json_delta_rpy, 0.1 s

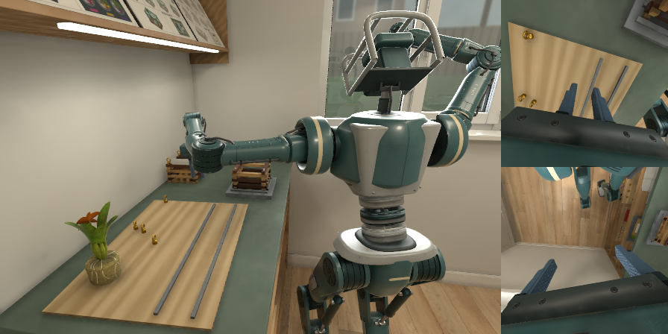R 302 -183 458, 0 0 -100, 0 100 0, 110. L 263 586 165, 0 -1 -100, -20 -98 1, 28. Base. Camera -757 493 550, 94 -10 -34, -12 -99 -2

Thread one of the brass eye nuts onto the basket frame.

{"left": {"position": {"x": -10.1, "y": 20.9, "z": -5.9}, "rotation": {"roll": 0.1, "pitch": -0.1, "yaw": 1.3}}}
